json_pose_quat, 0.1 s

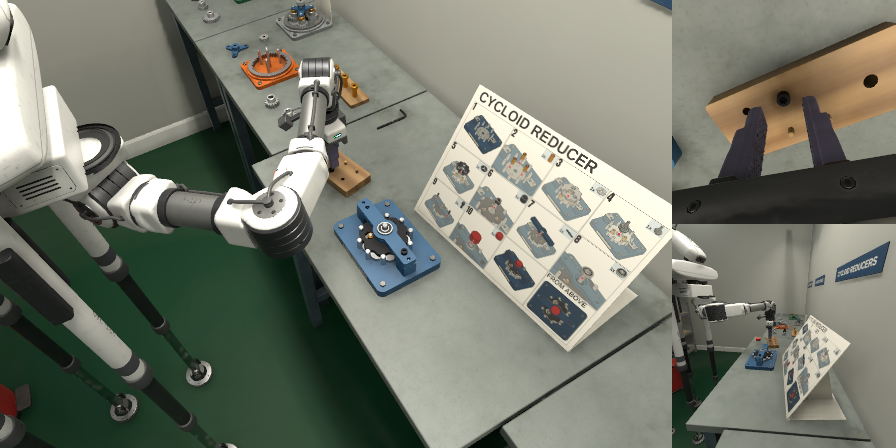R 689 41 64, 1 0 -100, -9 100 0, 31. Base. Camera 411 -754 846, 21 60 -77, 90 -42 -9
{"arm": {"position": [0.689, 0.041, 0.064], "rotation": [0.005, -0.044, 0.999, 0.001], "gripper": 0.031}, "base": [0.000, 0.000, 0.000]}

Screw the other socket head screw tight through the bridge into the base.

{"arm": {"position": [0.690, 0.041, 0.057], "rotation": [-0.001, -0.040, 0.999, 0.000]}}
